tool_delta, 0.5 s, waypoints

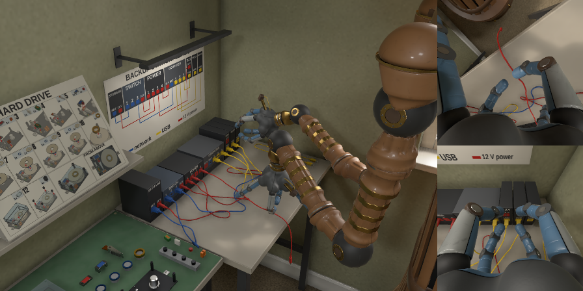R 104 842 1660, -76 45 47, 64 63 44, 42, tips 0 -31 179, 31 0 179, 0 31 179, -31 0 179. L 204 965 1257, 1 100 4, -37 4 -93, 20, tips 0 20 163, 145 0 159, 0 -20 163, -145 0 159. Base. Camera 1011, 0 49 87, 100 0 0

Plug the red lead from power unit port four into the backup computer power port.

R500500500500500500501t500500500i500500500m500500500r500500500 L517511539495502520500t500500500i501500499m500500500r499500499 B500500500
